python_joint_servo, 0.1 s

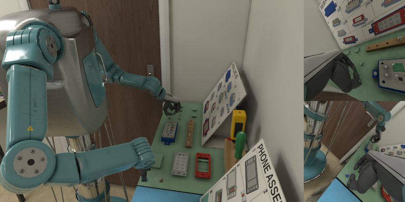R joints 6 54 -39 105 78 -49 -59, 296 -225 28, 0 1 -100, 19 98 1, 7, tips 18 31 107, 18 63 108, 6 43 74. L joints 16 23 -43 97 -10 -78 71, 442 194 26, 2 0 -100, -90 -43 -2, 5, tips 18 -32 107, 18 -59 109, 7 -44 65. Torso joints 459. Base. Camera 328 -820 624, 1 89 -45, 100 -4 -6
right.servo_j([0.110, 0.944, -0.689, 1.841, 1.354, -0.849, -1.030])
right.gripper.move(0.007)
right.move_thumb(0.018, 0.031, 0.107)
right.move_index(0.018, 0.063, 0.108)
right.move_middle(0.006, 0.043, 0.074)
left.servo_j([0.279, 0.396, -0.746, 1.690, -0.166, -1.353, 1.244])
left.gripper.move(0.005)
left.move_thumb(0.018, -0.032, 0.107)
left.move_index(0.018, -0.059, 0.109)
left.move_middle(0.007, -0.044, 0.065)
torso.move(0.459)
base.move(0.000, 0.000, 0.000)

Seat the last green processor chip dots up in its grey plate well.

right.gripper.move(0.008)
right.move_index(0.017, 0.063, 0.108)
right.move_middle(0.006, 0.044, 0.074)
left.servo_j([0.281, 0.401, -0.745, 1.720, -0.158, -1.376, 1.231])
left.gripper.move(0.000)
left.move_thumb(0.018, -0.033, 0.105)
left.move_index(0.019, -0.055, 0.107)
left.move_middle(0.007, -0.044, 0.064)
